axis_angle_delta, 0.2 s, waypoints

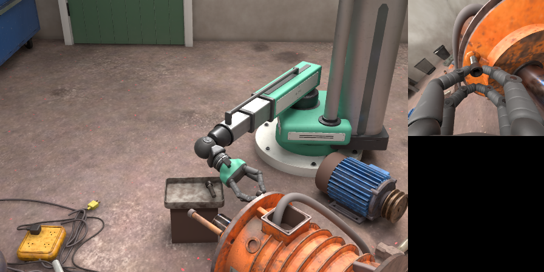R 259 733 279, -71 66 -26, 68 54 -50, 16, tips 19 -15 145, 18 17 147, -18 5 143, -18 -5 143. Camera 349 1907 1184, 6 -86 -51, -100 -6 -1

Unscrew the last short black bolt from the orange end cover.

position: 0.6 0.6 -0.4; rotation: 0.68 -0.68 0.27 26.1; gripper: 0.1; thumb: -0.1 2.3 -1.1; index: 0.0 -3.8 -2.2; middle: 0.0 -2.5 -1.5; ring: 0.0 2.5 -1.5
